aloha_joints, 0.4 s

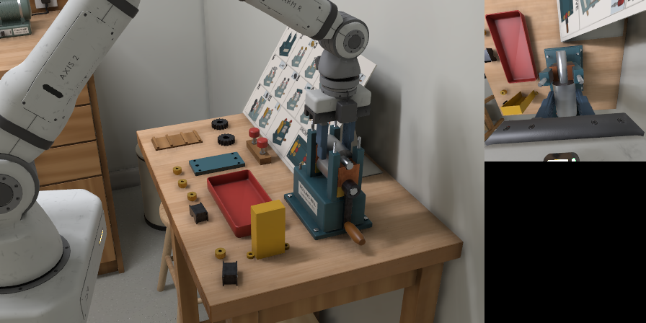R joints -19 35 88 0 57 -86, 615 196 1004, -2 0 -100, 96 27 -2, 40. Torso joints 528. Base. Camera 396 -794 1551, 4 87 -49, 100 -6 -3
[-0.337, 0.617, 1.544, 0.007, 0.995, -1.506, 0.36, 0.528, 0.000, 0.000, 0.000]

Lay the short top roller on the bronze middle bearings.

[-0.338, 0.617, 1.545, 0.007, 0.996, -1.505, 0.50, 0.529, 0.000, 0.000, 0.000]
